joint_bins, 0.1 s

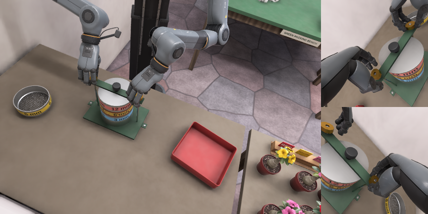R joints 11 73 -50 137 12 -70 82, 445 -220 996, 0 -2 -100, 99 -14 0, 20, tips 17 28 123, 25 64 125, 6 65 124, -14 59 121. L joints 25 18 -43 108 27 -73 10, 518 -41 1006, -1 -1 -100, -68 74 -1, 47, tips 16 -15 124, 26 -78 125, 6 -78 125, -15 -78 121. Torso joints 800. Base. Camera 1005 -62 1639, -56 13 -82, 2 99 14

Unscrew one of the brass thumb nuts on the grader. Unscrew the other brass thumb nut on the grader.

128 135 129 128 134 144 114 12 128 128 128 128 128 128 128 128 128 128 128 128 128 128 128 128 128 128 128 124 128 128 128 128 128 128 128 128 128 128 128 128 128 128 128 128
